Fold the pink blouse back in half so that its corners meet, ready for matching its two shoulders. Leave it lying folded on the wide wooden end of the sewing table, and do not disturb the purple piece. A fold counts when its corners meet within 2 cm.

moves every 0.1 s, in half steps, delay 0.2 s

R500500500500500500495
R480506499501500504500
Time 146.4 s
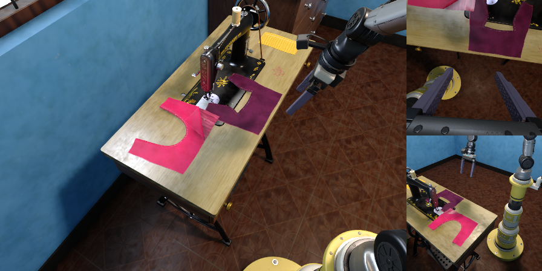C554 R561635372473595515547500588080e580530305

R450516497507500511494
R430524496508500515500
R426526498510500517494
R422526497509498519500
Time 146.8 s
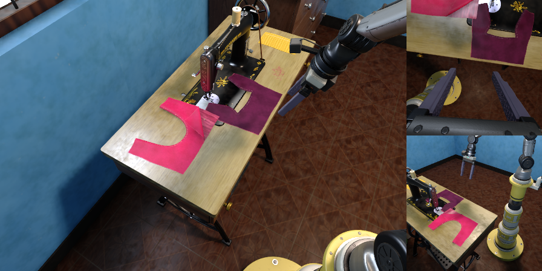C554 R554637371468593517547500588069e579530305

R418526497509498519494
R415526498511500520500
R413528498511500522493
R409530498511498522500
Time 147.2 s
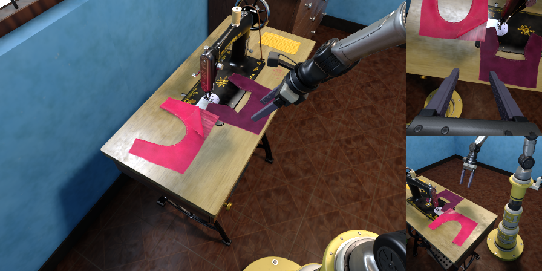C554 R536643371456587523546500589057e574534308

R406528497513498524494
R404530497511500524500
R404530497511500522496
R410528496511500520500
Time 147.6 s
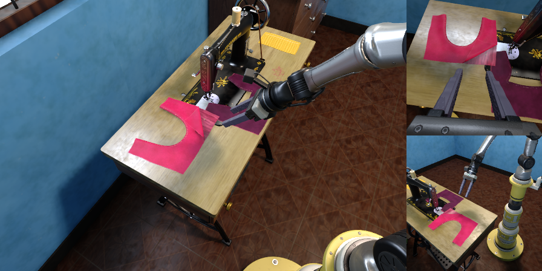C554 R516650370442576530546500589044e568544308

R418526497510498517500
R442518498506498513500
R474506498503500506500
hold
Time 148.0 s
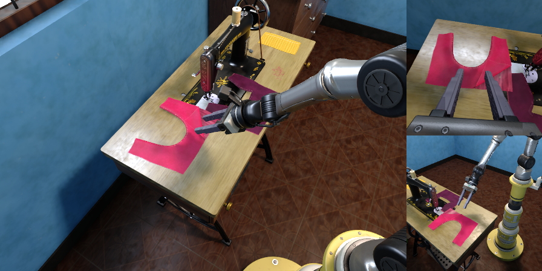C554 R497657369433565534545500589040e561557308

hold
R498504502
R487518504
R477534507
